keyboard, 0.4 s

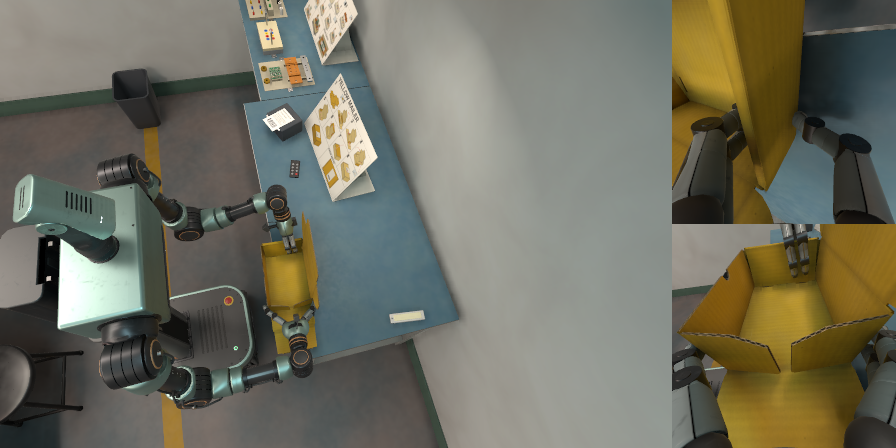R -51 1325 296, -20 41 89, 98 5 20, 126, tips 0 -90 136, 12 89 137, -12 89 137. L -57 1337 515, 22 89 -40, -10 43 90, 21, tips 0 16 143, 12 -22 145, -12 -21 145. Base. Camera 2167, 7 91 42, 100 -8 0

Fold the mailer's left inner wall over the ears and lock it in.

R> middle 0 -1 0 L> a2 r3 w5 k10 e2 l2 x15
